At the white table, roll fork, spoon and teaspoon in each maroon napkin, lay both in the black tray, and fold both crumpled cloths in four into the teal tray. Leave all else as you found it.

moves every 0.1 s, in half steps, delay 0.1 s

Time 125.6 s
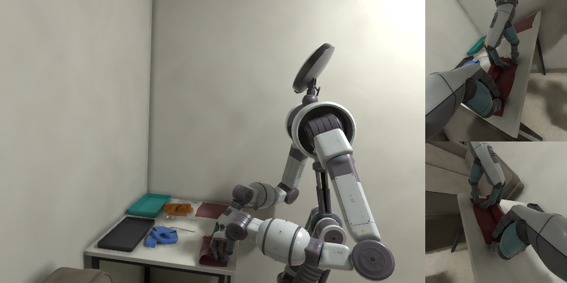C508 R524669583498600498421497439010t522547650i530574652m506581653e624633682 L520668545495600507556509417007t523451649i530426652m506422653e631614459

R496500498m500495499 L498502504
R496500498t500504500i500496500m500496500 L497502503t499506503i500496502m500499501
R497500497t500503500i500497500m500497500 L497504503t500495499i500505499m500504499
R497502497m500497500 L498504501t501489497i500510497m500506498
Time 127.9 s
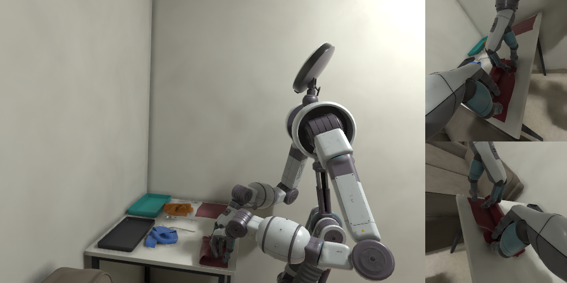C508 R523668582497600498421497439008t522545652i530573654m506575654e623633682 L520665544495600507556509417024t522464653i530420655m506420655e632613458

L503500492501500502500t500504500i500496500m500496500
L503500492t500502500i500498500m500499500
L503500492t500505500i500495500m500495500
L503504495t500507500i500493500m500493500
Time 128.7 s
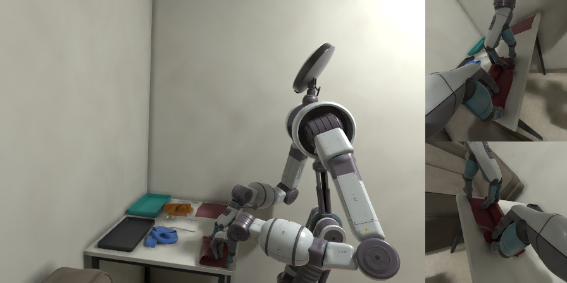C508 R523668582497600498421497439008t522546652i530573654m506575654e623633682 L521667542494600508556509417043t522473653i530410655m506410654e633612457

hold
L498508501t500499500i500501500
L497510503i500502500m500501500
L497510503t500498500
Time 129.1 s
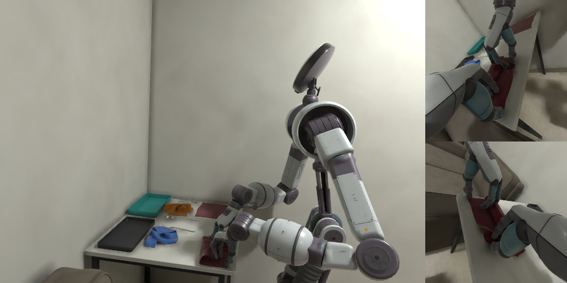C508 R523668582497600498421497439008t522546652i530573654m506575654e623633682 L521667542495600507556509417043t521473653i530411655m506410654e633612457

Rt500497501 L495510504t501491499i500505499m500503499
L497510505t501485498i500509498m500504499
L497512505t501482497i500510498m500505499
L497510505t501486497i500508498m500505499
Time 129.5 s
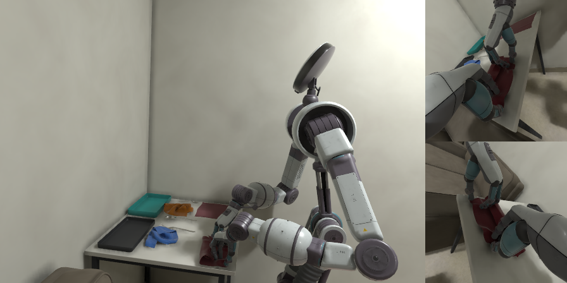C508 R523668582498600498421497439008t522546652i530573654m506575654e623633682 L521668543495600507556508417025t522461651i530419653m506414653e632613458

L495508504t501490498i500506499m500505499
Lt500496500
Lt500500501i500501500m500502500
Lt499504502i500499501m500501501
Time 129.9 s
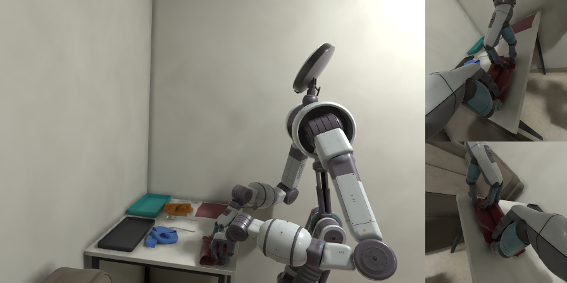C508 R523668582497600498421497439008t522546652i530573654m506575654e623633682 L520668543494600508556509417012t523453650i530423653m506419653e632613458

Lt499506502i500498501
Lt499507502i500498501
Lt499508503
Li500498501
Lt499509503m500500501
L500506500
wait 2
L500508500t499509502i500499500
L498508501
L498508504t499510502
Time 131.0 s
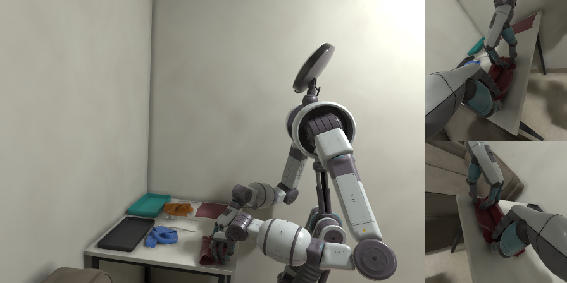C508 R523668583497600498421497439008t522546652i530573654m506575654e623633682 L520668544494600508556509418016t523455651i530420654m506419654e632613458

Lt499508502i500498500
L497510503t499503502i500501500m500501500
Lt500498500i500504499m500503499
L498510504t500491498i500509498m500505498
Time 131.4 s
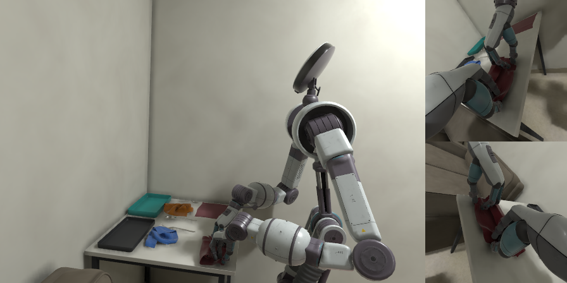C508 R523668582497600498421497439008t522546652i530573654m506575654e623633682 L520668544495600507556509418017t523457652i530421654m506420654e631614459

L498512504t500488496i500510497m500505498
Lt500490497m500504499
Lt500496500i500503500
Lt500500501i500501500
